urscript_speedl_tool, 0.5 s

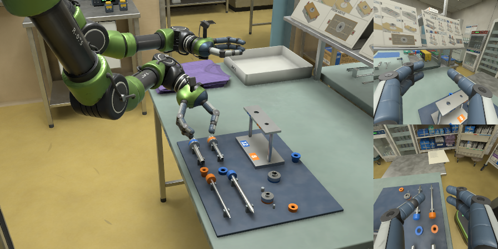R 25 540 906, 20 50 -84, -97 0 -23, 41, tips 0 -30 145, 12 29 147, -12 29 147. L 158 411 1195, 97 0 -26, -26 1 -97, 45, tips 0 32 145, 12 -31 146, -12 -31 146. Base. Camera 735, -1 50 87, 100 2 0

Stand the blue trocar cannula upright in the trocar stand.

speedl(in_tool([-0.001, 0.001, -0.001, 0.00, 0.00, 0.00]), a=5) # right
rq_move(170) # right
set_thumb([0.000, 0.000, 0.000]) # right
set_index([0.000, 0.000, 0.000]) # right
set_middle([0.000, 0.000, 0.000]) # right
speedl(in_tool([0.000, -0.001, -0.001, 0.00, 0.00, 0.00]), a=5) # left
rq_move(163) # left
set_thumb([0.000, 0.000, 0.000]) # left
set_index([0.000, 0.000, 0.000]) # left
set_middle([0.000, 0.000, 0.000]) # left
set_base([0.107, 0.236, 0.036])
